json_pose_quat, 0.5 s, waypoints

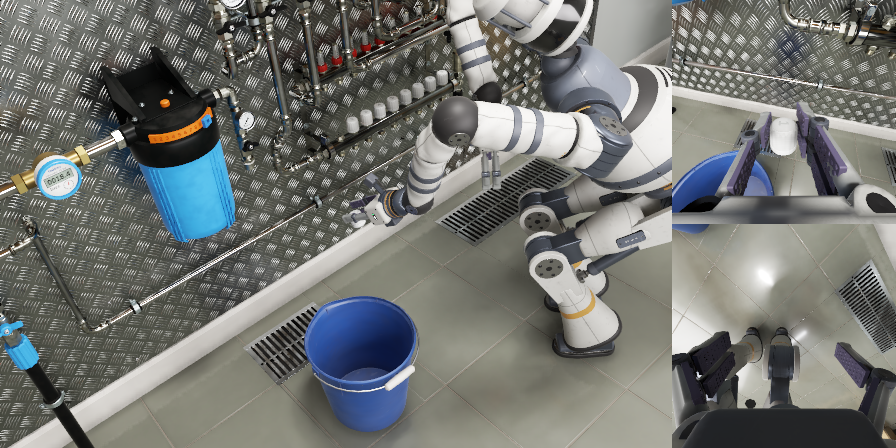R 261 -96 486, -6 0 -100, 0 -100 0, 120. L 600 86 511, 70 -47 -53, -54 -84 4, 31. Camera 392 1298 1498, 16 -75 -64, -99 -11 -12
{"right": {"position": [0.261, -0.096, 0.486], "rotation": [0.001, 1.000, 0.000, -0.030], "gripper": 0.120}, "left": {"position": [0.600, 0.086, 0.511], "rotation": [0.152, 0.844, -0.235, 0.458], "gripper": 0.031}}

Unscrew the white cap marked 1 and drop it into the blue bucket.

{"right": {"rotation": [0.002, 1.000, 0.000, -0.030]}, "left": {"position": [0.600, 0.221, 0.378], "rotation": [0.090, 0.907, -0.194, 0.363], "gripper": 0.026}}
